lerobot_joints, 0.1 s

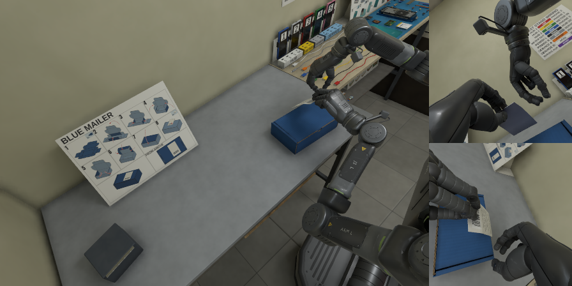R joints 51 60 -25 110 76 -91 3, 458 -318 947, -12 -7 -99, 85 51 -14, 15, tips 15 32 124, 24 62 125, 6 62 125, -10 40 66, -21 39 60. L joints 40 -10 -76 103 -53 -72 64, 429 -220 970, 82 -28 -50, -47 16 -87, 0, tips 14 -41 124, 23 -53 125, 6 -53 125, -10 -43 56, -22 -42 51. Torso joints 239. Base. Camera 232 480 1575, 49 -42 -76, -77 -63 -14
{"right_j1.pos": 51.0, "right_j2.pos": 60.0, "right_j3.pos": -24.6, "right_j4.pos": 110.3, "right_j5.pos": 75.7, "right_j6.pos": -90.9, "right_j7.pos": 3.2, "right_grip.pos": 16, "right_thumb_x.pos": 15.4, "right_thumb_y.pos": 31.9, "right_thumb_z.pos": 123.8, "right_index_x.pos": 23.6, "right_index_y.pos": 62.0, "right_index_z.pos": 125.1, "right_middle_x.pos": 6.4, "right_middle_y.pos": 62.0, "right_middle_z.pos": 125.0, "right_ring_x.pos": -9.9, "right_ring_y.pos": 39.9, "right_ring_z.pos": 66.0, "right_little_x.pos": -21.3, "right_little_y.pos": 39.0, "right_little_z.pos": 59.5, "left_j1.pos": 40.1, "left_j2.pos": -10.3, "left_j3.pos": -76.3, "left_j4.pos": 102.8, "left_j5.pos": -53.1, "left_j6.pos": -71.9, "left_j7.pos": 64.0, "left_grip.pos": 0, "left_thumb_x.pos": 14.5, "left_thumb_y.pos": -41.4, "left_thumb_z.pos": 123.8, "left_index_x.pos": 23.1, "left_index_y.pos": -52.6, "left_index_z.pos": 125.0, "left_middle_x.pos": 5.7, "left_middle_y.pos": -53.2, "left_middle_z.pos": 124.6, "left_ring_x.pos": -10.2, "left_ring_y.pos": -43.0, "left_ring_z.pos": 56.2, "left_little_x.pos": -21.8, "left_little_y.pos": -41.7, "left_little_z.pos": 50.7, "t1.pos": 238.6, "forward.pos": 0.0, "left.pos": 0.0, "turn_left.pos": 0.0}

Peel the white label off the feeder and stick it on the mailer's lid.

{"right_j1.pos": 51.2, "right_j2.pos": 60.0, "right_j3.pos": -24.6, "right_j4.pos": 110.3, "right_j5.pos": 75.7, "right_j6.pos": -91.0, "right_j7.pos": 3.3, "right_grip.pos": 16, "right_thumb_x.pos": 15.5, "right_thumb_y.pos": 31.7, "right_thumb_z.pos": 123.8, "right_index_x.pos": 23.6, "right_index_y.pos": 62.2, "right_index_z.pos": 125.2, "right_middle_x.pos": 6.3, "right_middle_y.pos": 62.1, "right_middle_z.pos": 125.0, "right_ring_x.pos": -9.9, "right_ring_y.pos": 39.9, "right_ring_z.pos": 66.5, "right_little_x.pos": -20.7, "right_little_y.pos": 39.1, "right_little_z.pos": 59.5, "left_j1.pos": 40.7, "left_j2.pos": -9.0, "left_j3.pos": -79.0, "left_j4.pos": 101.9, "left_j5.pos": -54.0, "left_j6.pos": -73.1, "left_j7.pos": 67.7, "left_grip.pos": 0, "left_thumb_x.pos": 13.9, "left_thumb_y.pos": -48.6, "left_thumb_z.pos": 121.4, "left_index_x.pos": 22.6, "left_index_y.pos": -48.4, "left_index_z.pos": 123.4, "left_middle_x.pos": 5.5, "left_middle_y.pos": -49.8, "left_middle_z.pos": 122.8, "left_ring_x.pos": -10.3, "left_ring_y.pos": -43.2, "left_ring_z.pos": 56.1, "left_little_x.pos": -21.3, "left_little_y.pos": -41.2, "left_little_z.pos": 51.4, "t1.pos": 237.8, "forward.pos": 0.0, "left.pos": 0.0, "turn_left.pos": 0.0}
